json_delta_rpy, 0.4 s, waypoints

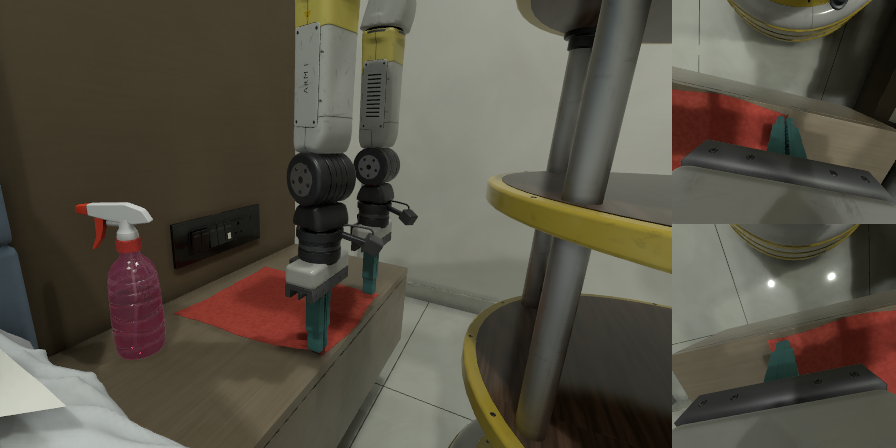R 503 -155 26, 0 0 -100, 0 100 0, 0. L 502 67 23, 0 0 -100, 0 100 0, 3. Camera 267 475 345, 44 -86 -26, -88 -46 4

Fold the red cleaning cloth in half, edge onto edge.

{"right": {"position": {"x": 0.6, "y": -0.3, "z": 17.0}, "rotation": {"roll": -0.1, "pitch": -0.1, "yaw": 0.0}, "grip": 0.01}, "left": {"position": {"x": 1.1, "y": 0.6, "z": 17.7}, "rotation": {"roll": -0.3, "pitch": -0.4, "yaw": 0.2}, "grip": 0.03}}
